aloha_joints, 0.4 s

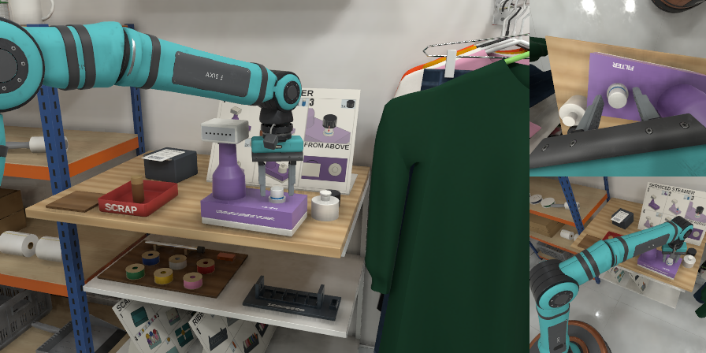R joints 5 16 88 0 76 -50, 807 -65 86, 0 0 -100, -71 71 0, 52. Camera 30 -729 443, 71 64 -30, 67 -75 -1
[0.088, 0.271, 1.541, 0.001, 1.328, -0.871, 0.48]

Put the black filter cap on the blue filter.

[0.090, 0.327, 1.385, 0.001, 1.428, -0.917, 0.62]
